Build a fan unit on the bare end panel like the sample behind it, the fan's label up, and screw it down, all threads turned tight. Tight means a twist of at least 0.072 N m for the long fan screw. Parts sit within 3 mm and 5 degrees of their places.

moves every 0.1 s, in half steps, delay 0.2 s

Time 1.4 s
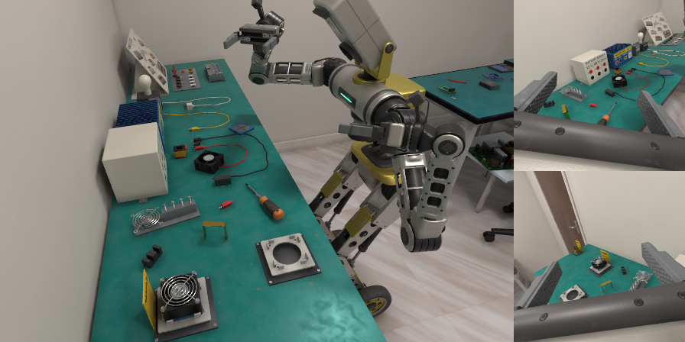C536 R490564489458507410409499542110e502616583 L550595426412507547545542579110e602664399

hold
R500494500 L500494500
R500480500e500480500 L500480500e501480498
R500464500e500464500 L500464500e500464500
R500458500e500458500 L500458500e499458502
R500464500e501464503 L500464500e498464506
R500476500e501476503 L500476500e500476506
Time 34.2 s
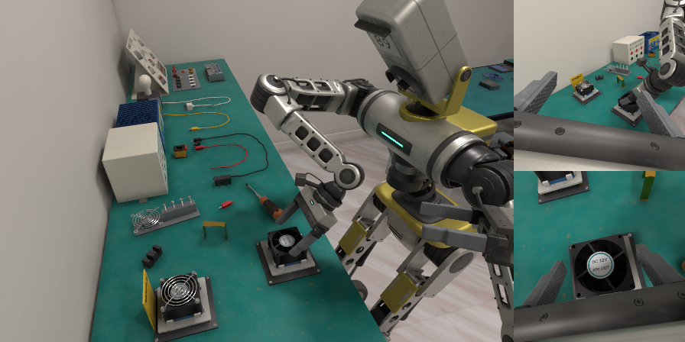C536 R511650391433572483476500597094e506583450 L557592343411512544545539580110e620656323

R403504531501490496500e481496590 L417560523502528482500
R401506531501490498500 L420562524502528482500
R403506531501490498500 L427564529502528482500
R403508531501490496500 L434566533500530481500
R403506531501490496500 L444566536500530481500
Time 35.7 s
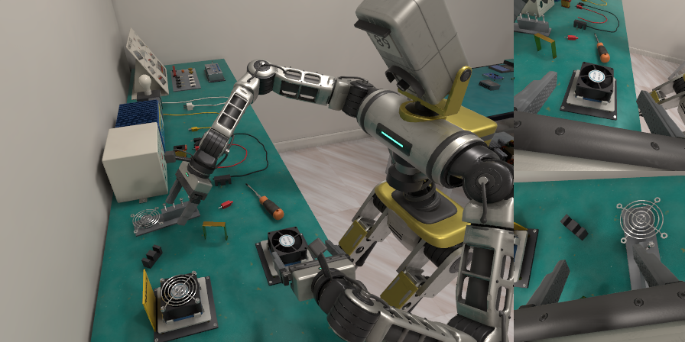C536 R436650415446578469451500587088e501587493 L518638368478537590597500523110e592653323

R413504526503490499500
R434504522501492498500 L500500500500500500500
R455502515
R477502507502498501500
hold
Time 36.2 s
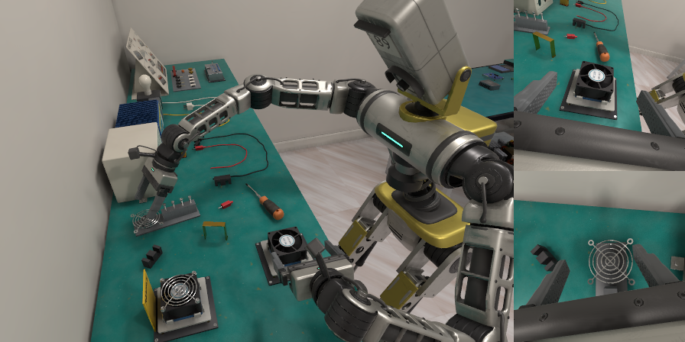C536 R415651422451580466444501583088e499596485 L518638369478538590597500523110e592653324

hold
hold
R499514502
R499532504
R499542504
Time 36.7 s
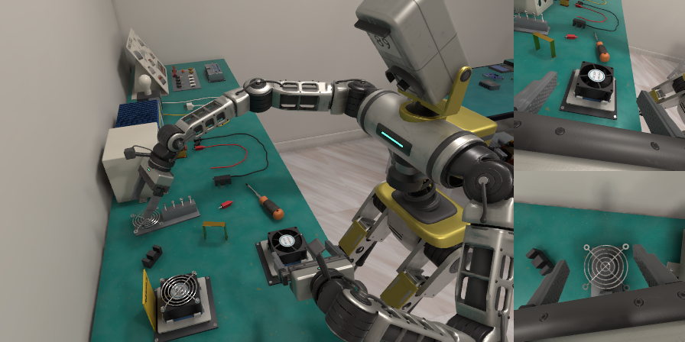C536 R413651423450580466443500582088e498597483 L518638369478537590597500523110e592653324

R501542503
R499534502
R499526502
R500512500
hold
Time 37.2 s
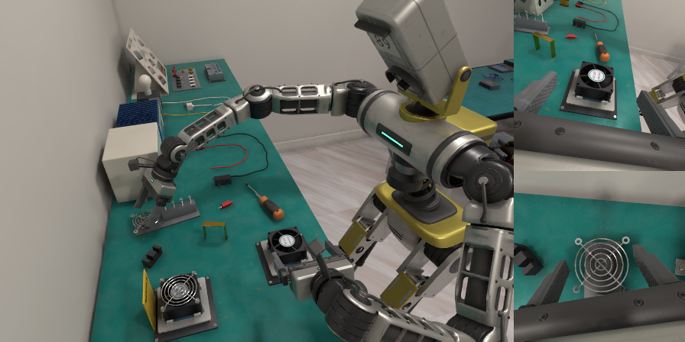C536 R413662424450580466443500582088e498602482 L518638369478538590597500523110e592653324

R500500500
R500500500500500500483
hold
hold
hold
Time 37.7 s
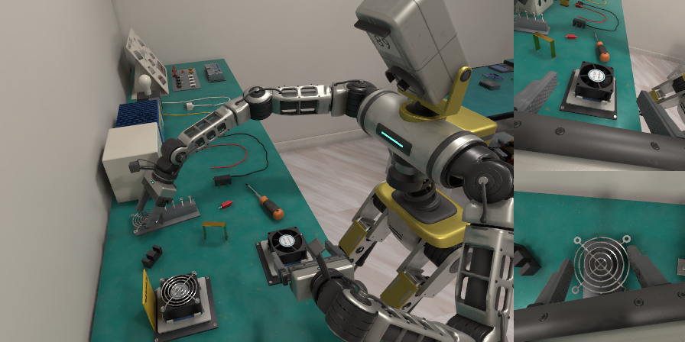C536 R413663424450580466443500582074e498603482 L518638369478538590597500523110e592653324

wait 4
R500484500
R502464501
R512438496
R528424490
R552426482500502500500
R571438475500504500500
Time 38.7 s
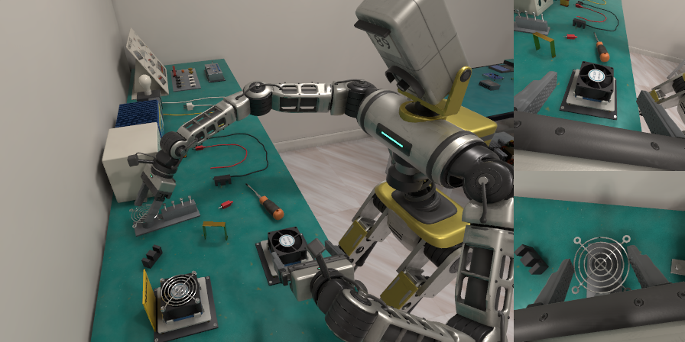C536 R414655423450580466443500582075e498599484 L518638369478537590597500523110e592653324

R585450473500504500500
R590460471501504498500e517446525
R590472469501504498500
R588484470501506498500
R576492475
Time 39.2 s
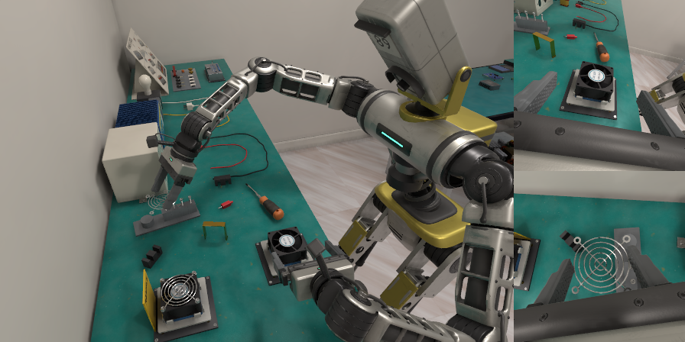C536 R431640418449579467446500584075e502584493 L518638369478537590597500523110e592653324

R564496477498502499500
R571500475498504499500
R585500471500504500500
R594496466500504500500e506470477
R593496468501506498500
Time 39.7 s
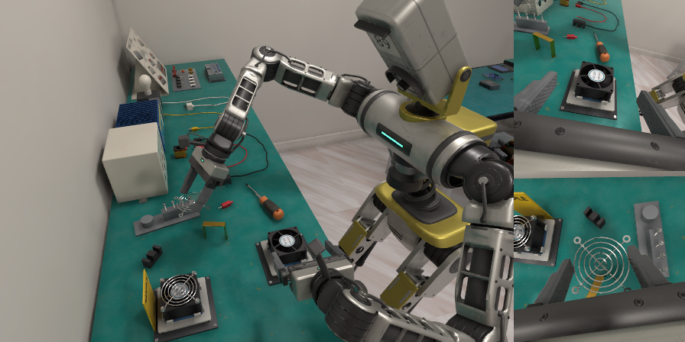C536 R454637410448580469450500586075e504577494 L518638369478537590597500523110e592653324

R583496473
R571498477501504498500
R569498476500504500500
R576502473500504500500
R586508469500504500500
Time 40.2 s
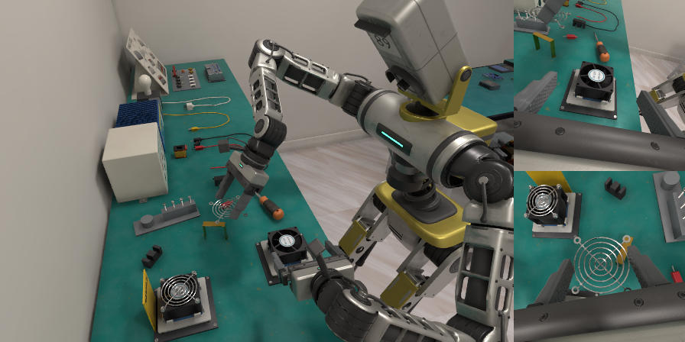C536 R477636402447580472453500588075e505571486 L518638369478538590597500523110e592653324

R592518469500504500500e507486433
R593528468501504498500e509492423
R588536470501504498500e508502418
R569542476500504500500
R547542484
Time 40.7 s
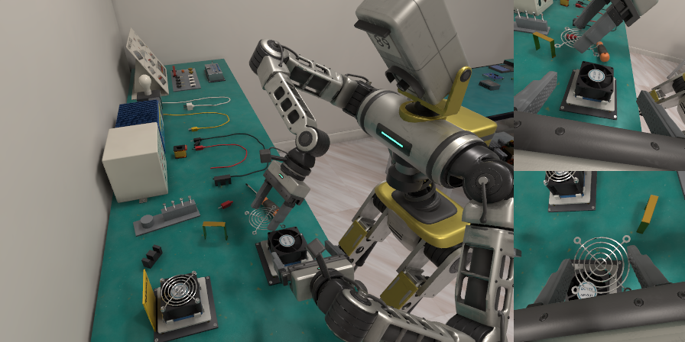C536 R500639394446580474457500590075e506568470 L518638369478538590597500523110e592654324

R523540493
R507534498499500497500
R500520500
hold
hold
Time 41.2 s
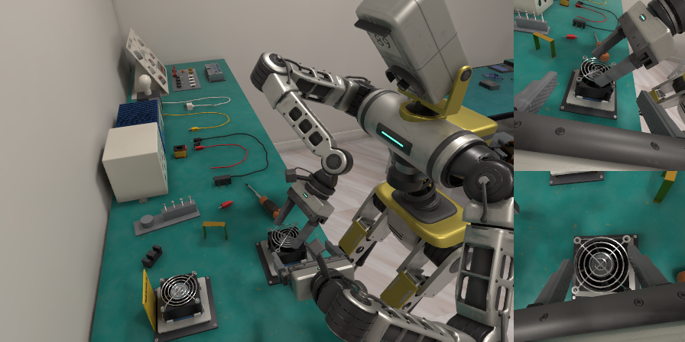C536 R511650390445580475458500591075e506573458 L518638369478538590597500523110e592653324

R501504498
R499506497501500503500
R498506499
R500504500500500500500
R500504500
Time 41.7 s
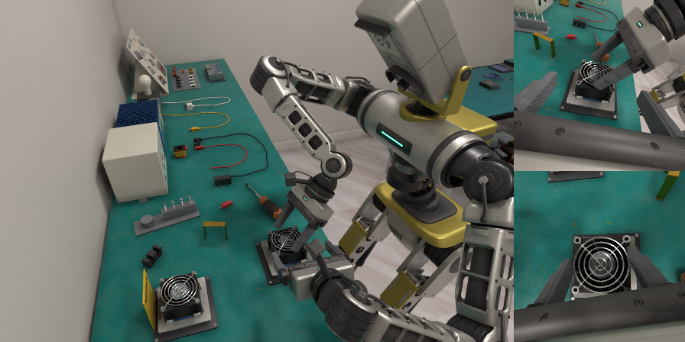C536 R511651390445580475458500591075e506574457 L518638369478537590597500523110e592653324

R500504500500500500514
R500504500
hold
hold
hold
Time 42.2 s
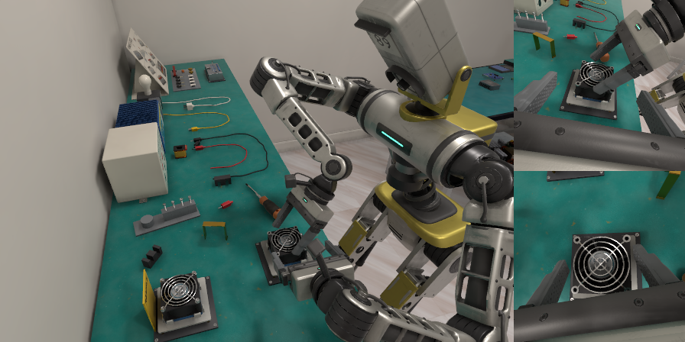C536 R511652390445580475458500591089e506574456 L518638369478537590597500523110e592653324

hold
R503482503
R504466508501498498460
R480468527504490493460e498474558
R450482549508482488460
R429496563511476485462
R420506564512472483500
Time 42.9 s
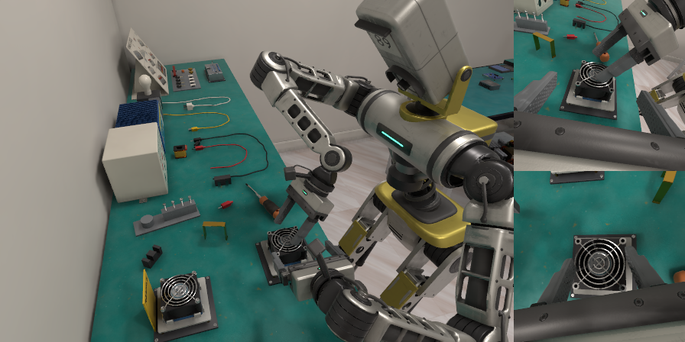C536 R510647392447581474455499590053e506571462 L518638368478537590597500523110e592653324

R415510565509472486500
R415510565506472489500e507522599
R415508565502472494500e513522593
R414504562496472501500
R414506562487472506500
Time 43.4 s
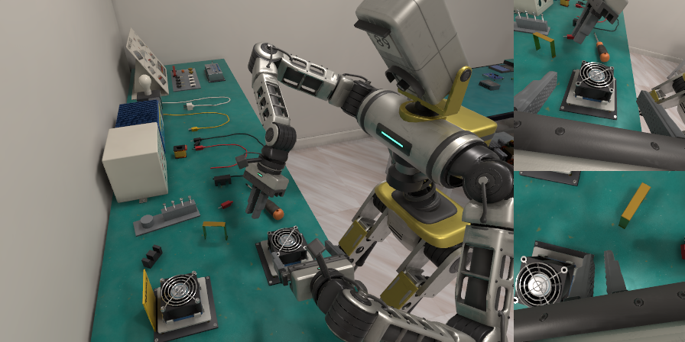C536 R489648410466589471435500576015e505575493 L518638369478537590597500523110e592653324

R415504558482472511500
R422504552478474516500
R428500546475478519500
R433500543473478518500
R436500542473480518500
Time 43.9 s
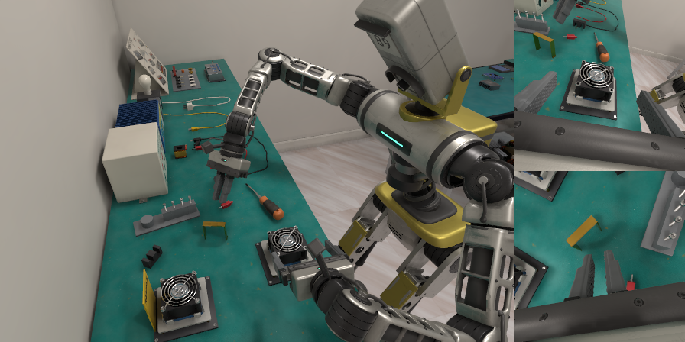C536 R466650426470582452418504557015e511586516 L518638369478537590597500523110e592653324

R436500540473480518500
R441498537475482519500
R454498531480486515500
R470498520486490510500
R485498508494494506500
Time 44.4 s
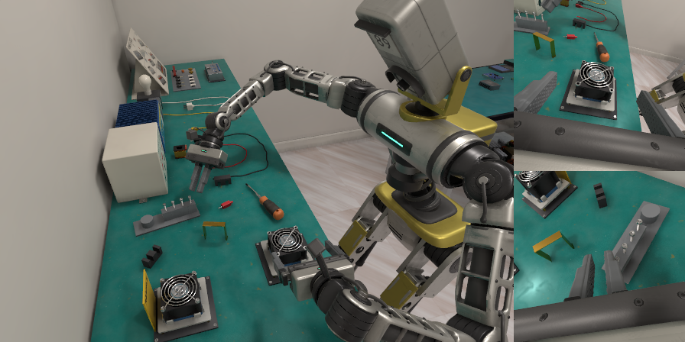C536 R449649437469562428409502541015e516600526 L518638369478538590597500523110e592653324

hold
hold
hold
hold
R500500500
R499506496
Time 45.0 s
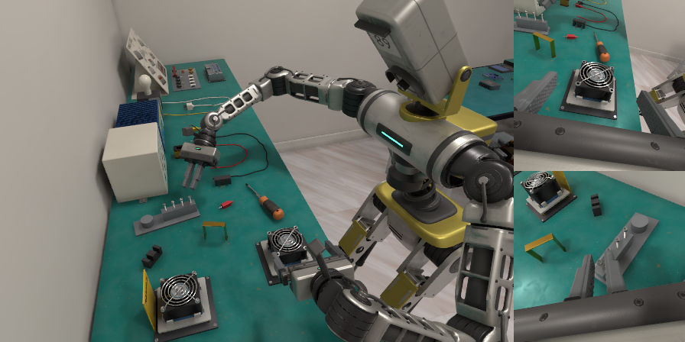C536 R445649440469556423407500537015e517604526 L518638369478538590597500523110e592653324

R499516485
R500522481
R499524485
R498518493
hold
hold
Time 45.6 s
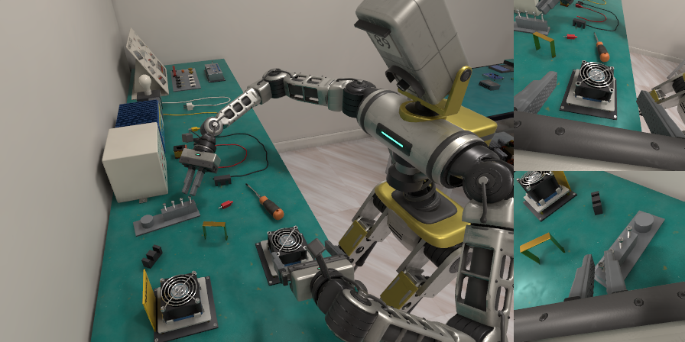C536 R444653437469556423407500537015e515605524 L518638369478537590597500523110e592653324

R500500500500500500485
R500500500
hold
hold
hold
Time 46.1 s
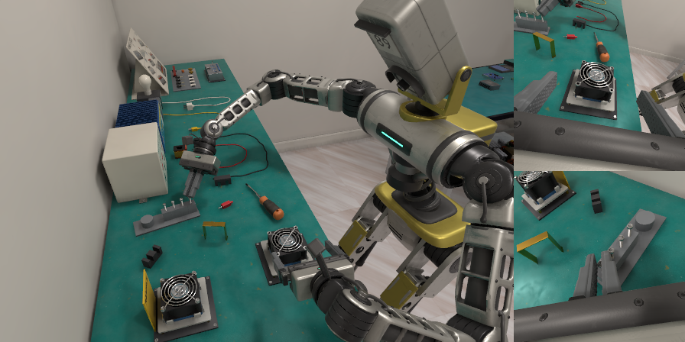C536 R444654436469556423407500537008e515606524 L518638369478537590597500523110e592653324

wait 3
R500480500
R500458500
R503436497
R509426490500498500500e504464506 Le500500500
R533440469500494500500e503468503
R561466444500490500500e499478497
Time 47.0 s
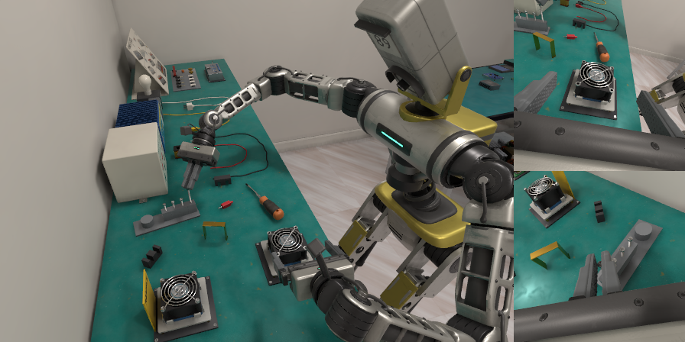C536 R445644436469556423407500537008e515603525 L518638369478537590597500523110e592653324

R576484428500486500500e494482492
R582488424498486499500e489482484
R583492422498486499500e486478479
R583492422500486500500
R583492422500486500500
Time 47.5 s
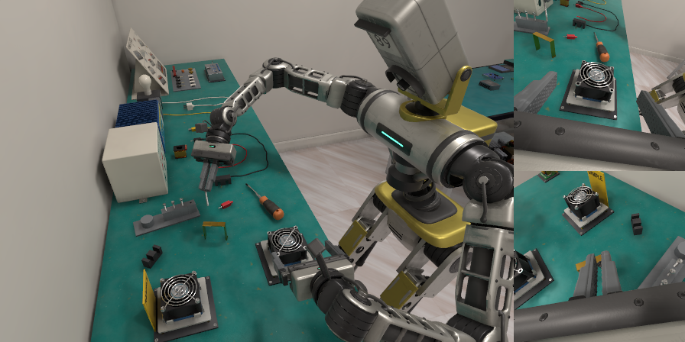C536 R462636419478556420404500527008e514596523 L518638369478538590597500523110e592653324

R585492423500486500500
R585492423500484500500
R582492424500484500500
R582492424501486498500
R584492425501486498500e483450425
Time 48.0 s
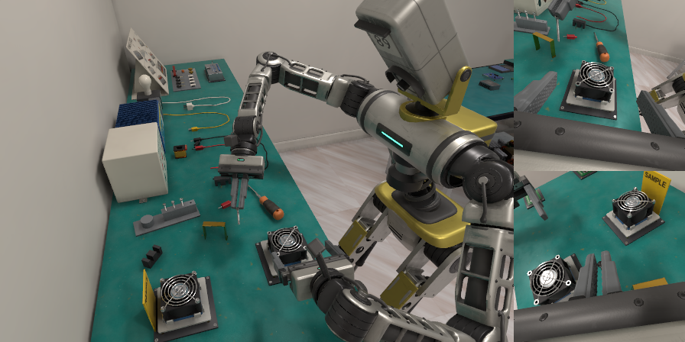C536 R485634398489556418401499513008e509587513 L518638369478538590597500523110e592653324

R578496429500488500500e485460424
R569502438500490500500e485488436
R545516460498492499500e485516461
R518526483
R504520495
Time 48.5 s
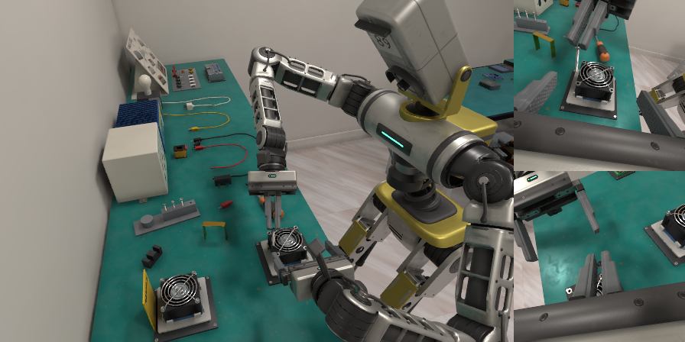C536 R505634379498556417400499502008e504578494 L518638368478538590597500523110e592653324

hold
hold
hold
R499502502
R499504502
R500506500
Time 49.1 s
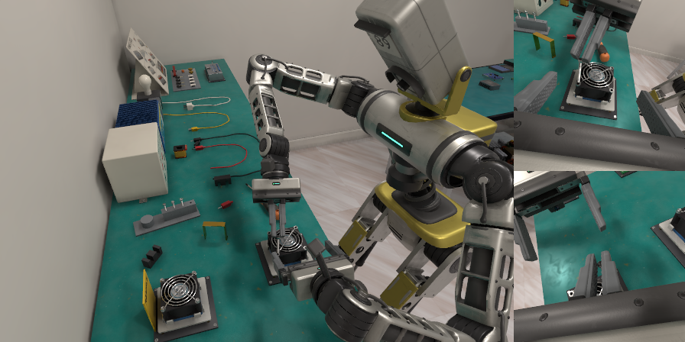C536 R506637378499556417400500501008e502583492 L518638369478538590597500523110e592653324

R500506500
R500508500
R500508500
R498506499
R500506500
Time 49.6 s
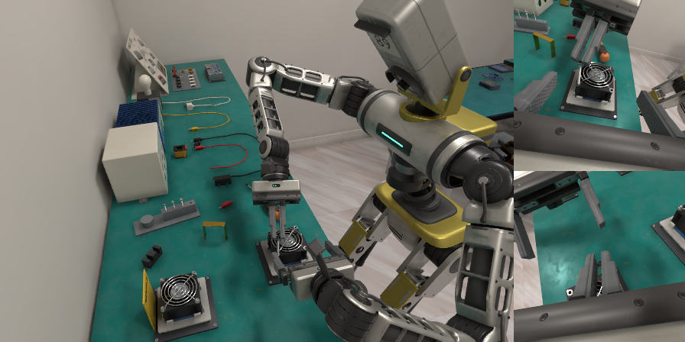C536 R506639378499556417400500501008e501584492 L518638369478537590597500523110e592653324

R500504500
hold
hold
hold
R500510500
R500518500
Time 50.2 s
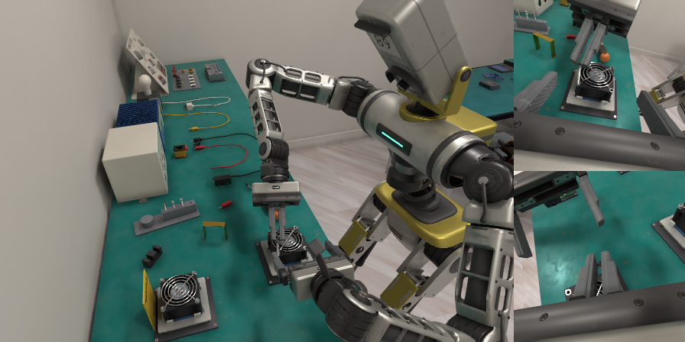C536 R506640378499556417400500501008e501586492 L518638369478538590597500523110e592653324

R500526500
R500528500
R500528500
R500522500
R500518500
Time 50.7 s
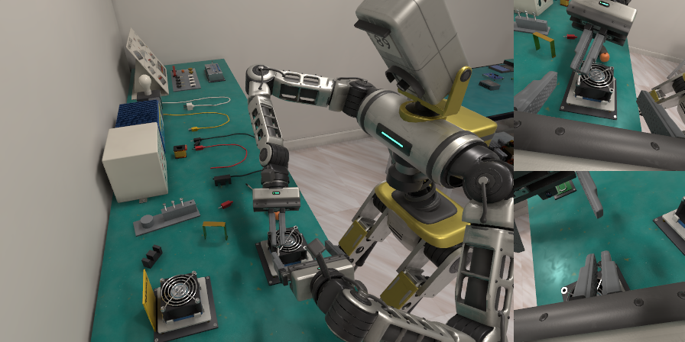C536 R506645378499556417400500501008e500591492 L518638369478538590597500523110e592653324

R499514502
R499508502e500498500
R500502500
hold
hold
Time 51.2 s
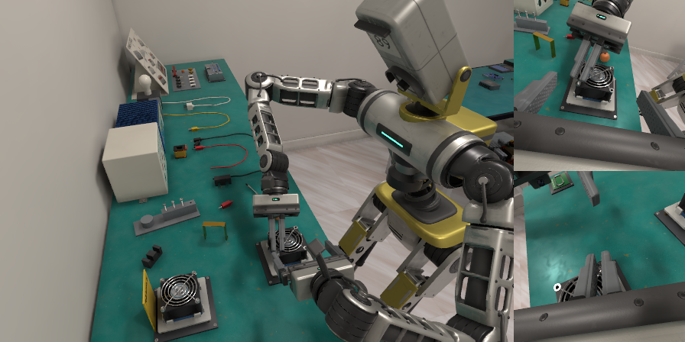C536 R506649378499556417400500501008e500595492 L518638369478538590597500523110e592654324

R500506500
R500510500500500500510
R500508500500500500506
hold
hold
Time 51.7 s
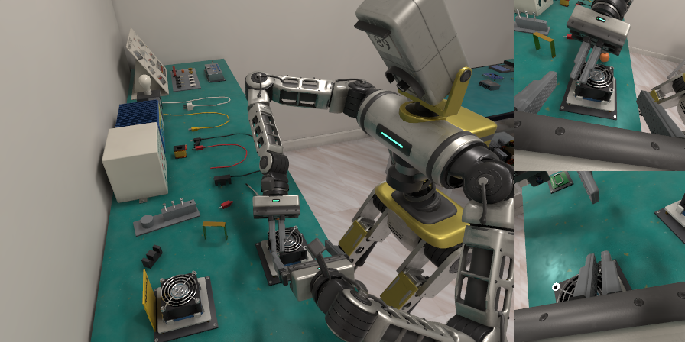C536 R506651378499556417400500501008e500596492 L518638369478537590597500523110e592654324

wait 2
R500498500
R499484508
R496468518500502500500
R484452541500506500500
R473444563501508498500e529428558
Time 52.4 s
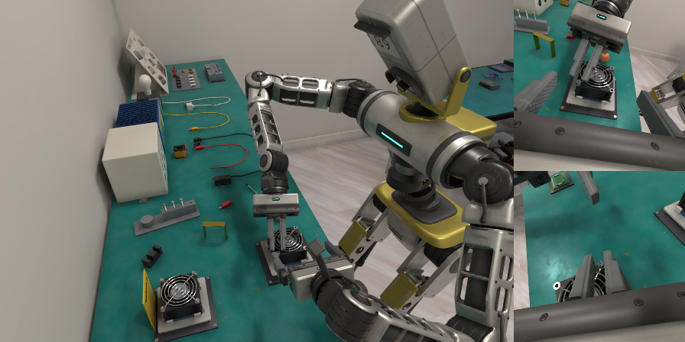C536 R506648380499556417400499501014e500595492 L518638368478537590597500523110e592654324

R460446577500510500500
R450456580500514500500e542458577
R449474572500512500500e534506575
R451488564500510500500e529530566
R448498561502510501500
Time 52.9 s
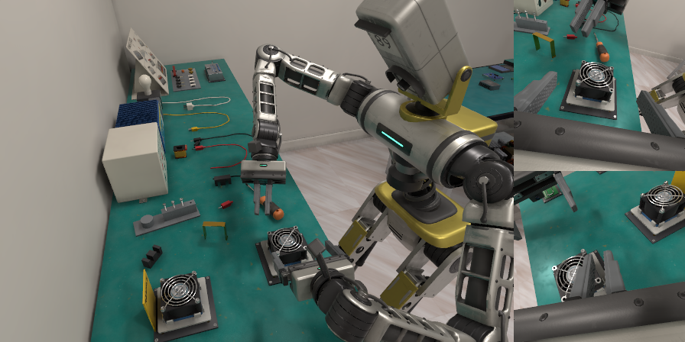C536 R496635398491556417401500511014e508581509 L518638368478537590597501523110e592653324

R442498561502510501500
R431502563500510500500
R422502563500512500500
R428500552500510500500
R436500540500508500500
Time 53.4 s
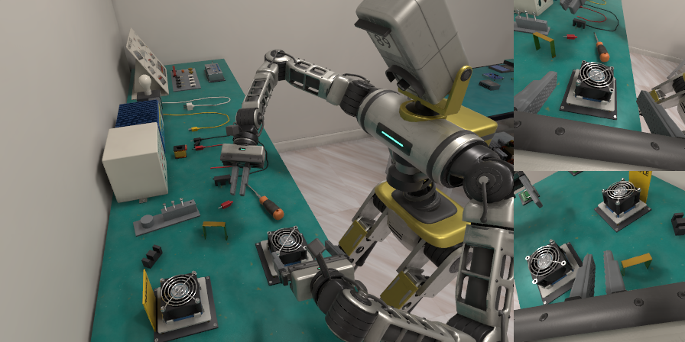C536 R482635413484556419402500519014e516589524 L518638368478537590597500523110e592653324

R432506541500508500500
R422514546500510500500
R413526547500512500500
R412536544500510500500
R415546541501510503500
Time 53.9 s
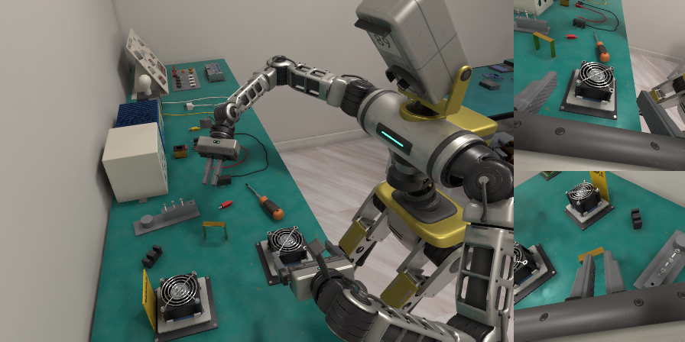C536 R460637427476556421404500529014e518595527 L518638369478538590597500523110e592653324

R421550535501510503500
R441542525500506500500
R461530517500504500500
R480514510
hold
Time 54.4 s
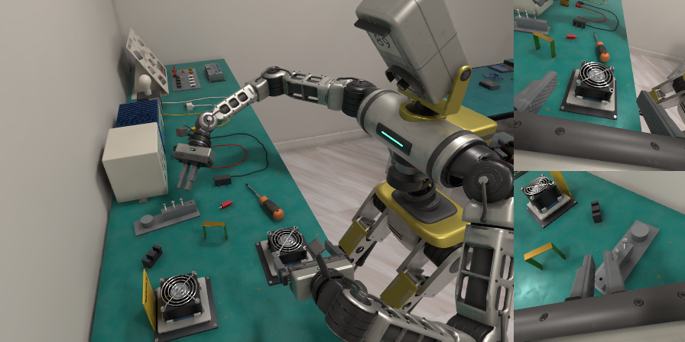C536 R441648437470556423407500536014e513602523 L518638369478538590597500523110e592653324

R500500500
hold
R499502497
R499510489
R497520482
R497524484
R498520487e493502489
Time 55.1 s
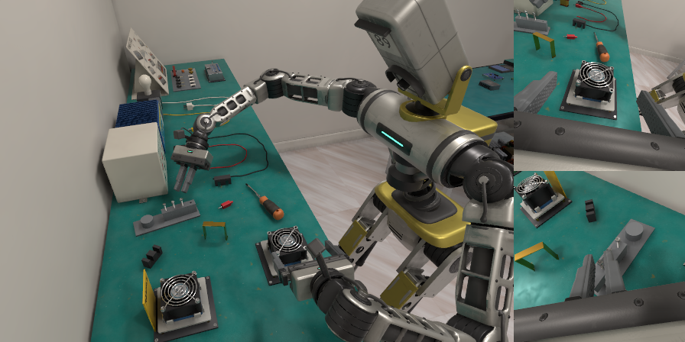C536 R439650436470556423407500537014e512604521 L518638369478538590597500523110e592653324

R500512494
hold
hold
R500500500500500500486
hold
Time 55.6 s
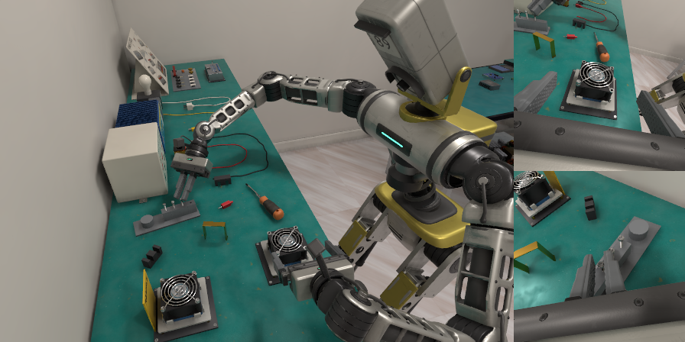C536 R439654434469556423407500537014e511605519 L518638369478537590597500523110e592654324

hold
hold
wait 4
R500482500
R500460500
R503434499
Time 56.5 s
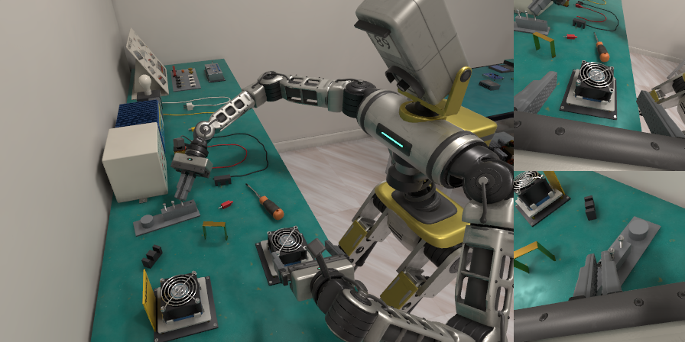C536 R439654434470556423407500537008e511605519 L518638369478538590597500523110e592654324

R513424494500498500500
R542440476500488500500
R572466454500480500500
R591484442500474500500
R598490440500472500500e499488497
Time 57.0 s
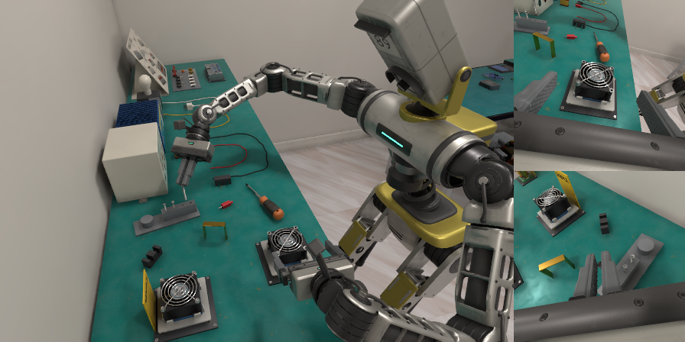C536 R445638430474556421405500531008e512598521 L518638369478537590597500523110e592654324

R600492440499472497500e497486495
R600494440499472497500
R600494438500472500500
R600492438500472500500
R602492441500472500500
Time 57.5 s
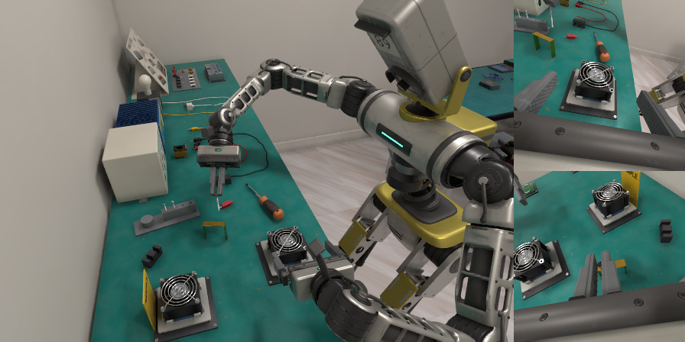C536 R471636414495556417400500507008e512595520 L518638369478537590597500523110e592654324

R602492441500472500500
R599492442500472500500
R599492442500472500500
R599492442498472499500e477484448
R597494442498474499500e477484442
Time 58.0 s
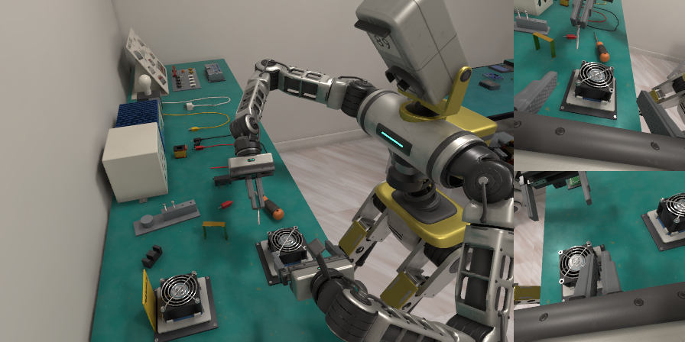C536 R499634397516556419402500480008e507593513 L518638369478538590597500523110e592653324

R593498447500474500500
R581502453500476500500
R552516471501486498500
R523526489
R507520498500498500500
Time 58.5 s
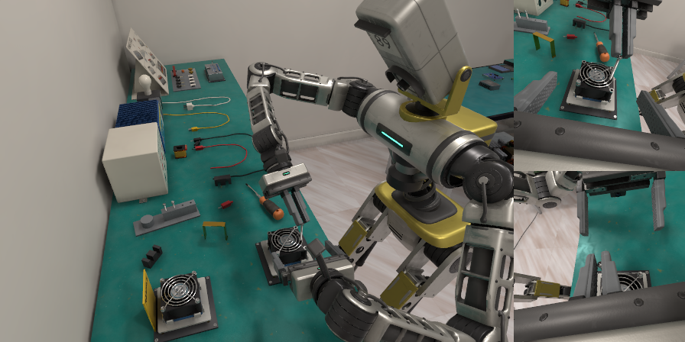C536 R523634383535556425409500458008e501590497 L518638368478538590597500523110e592653324

hold
hold
hold
R497502501497500501500
R499506502
R500508500
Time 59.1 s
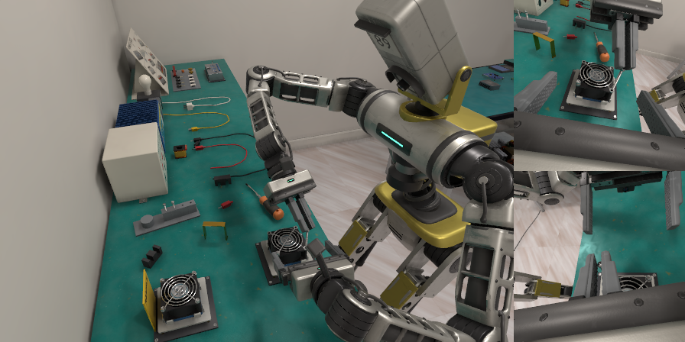C536 R524637382536556425410500457008e501592494 L518638369478538590597500523110e592653324

R500508500498500499500
R500508500
R500506500
R500508500
R500508500
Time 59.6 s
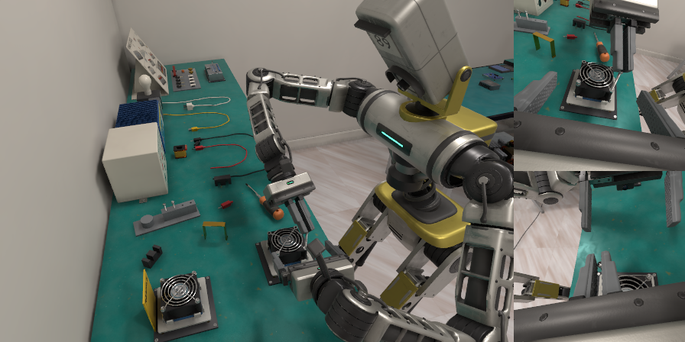C536 R524639383535555424410499457008e500594495 L518638369478538590597500523110e592653324

hold
hold
hold
R500508500
R500518500
R500526500
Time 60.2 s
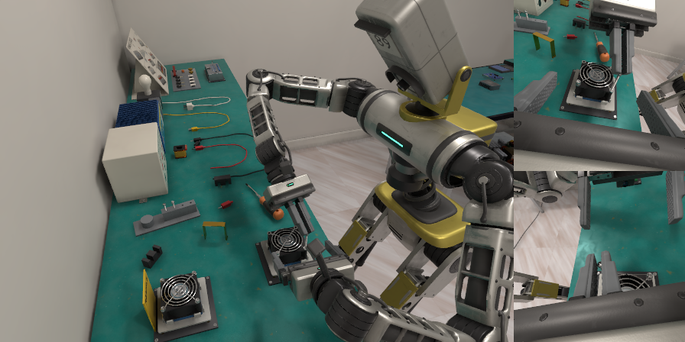C536 R524640383535555424410499457008e500595495 L518638369478537590597500523110e592653324

R500530500
R500528500
R500522500
R500518500
R500514500
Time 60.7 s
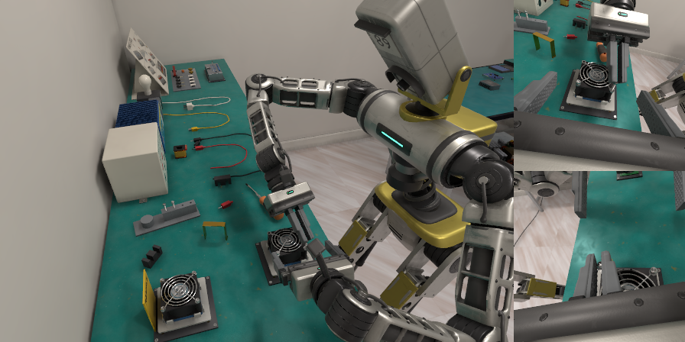C536 R524647382536555424410499457008e500598494 L518638369478538590597500523110e592653324

R498508499
hold
hold
hold
R502506501
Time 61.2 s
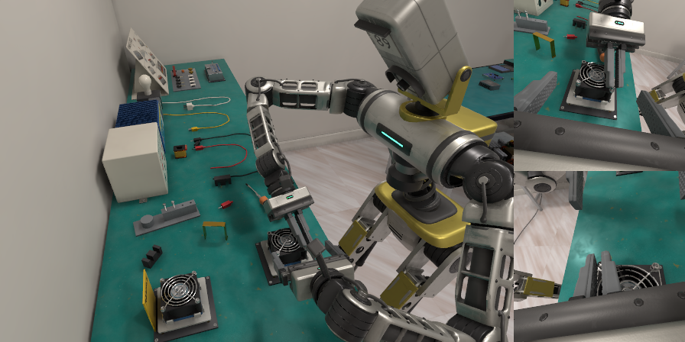C536 R524650382535555424410499457008e500600493 L518638369478538590597500523110e592653324

R502510501500500500510
R500508500500500500506
hold
hold
R499496502
R495484509
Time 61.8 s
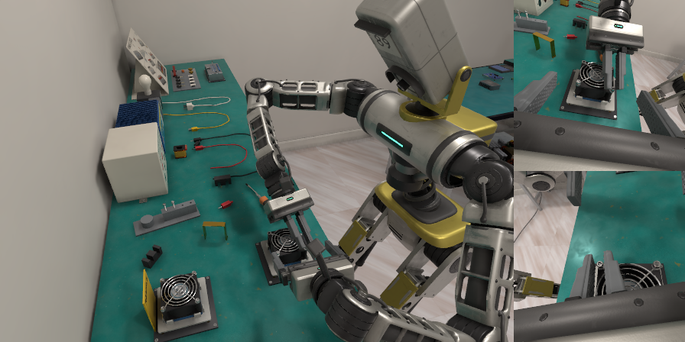C536 R524651382535555424410499457014e500601493 L518638369478537590597500523110e592653324

R482470515500504500500
R452468530500512500500
R422474544500520500500e518482559
R405480553500524500500e522490560
R402486554502526501500
